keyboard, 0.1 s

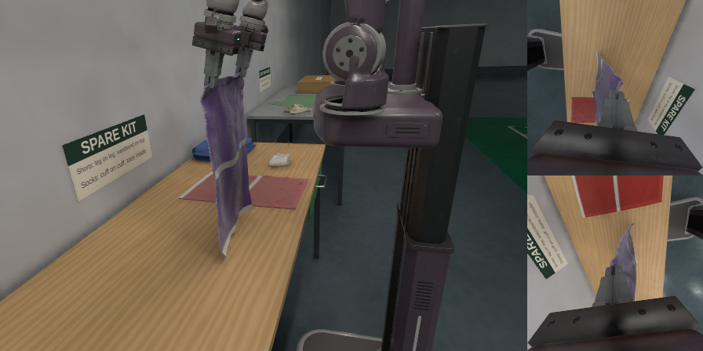R -73 90 1049, -28 96 0, 93 27 -25, 4. L -128 88 819, -25 96 11, -94 -27 23, 3. Base. Camera 1401, -2 38 93, 100 5 0

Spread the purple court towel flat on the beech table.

R> x2 L> x1
